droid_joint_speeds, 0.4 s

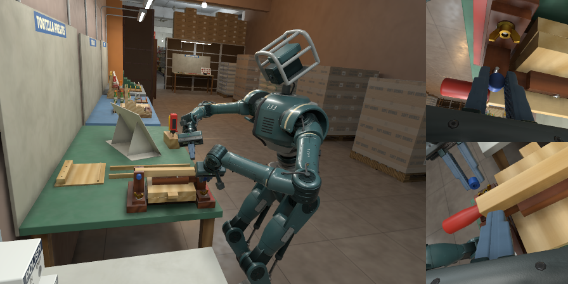R joints 74 45 -83 108 -74 44 -21, 438 -12 968, 4 79 -62, 95 -22 -21, 0. L joints 49 54 -57 111 -82 65 132, 413 117 918, -1 -68 -74, 100 -2 1, 19. Torso joints 392. Base. Camera 708 1104 1387, -29 -91 -29, -96 28 8

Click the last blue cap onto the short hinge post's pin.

[-1.10, 0.20, 0.61, -0.06, 0.81, -0.22, -2.04, 1.00, 0.00, 0.00, 0.00, 0.00, 0.00, 0.00, 0.00, 0.86, 0.000, 0.000, 0.000, 0.000]
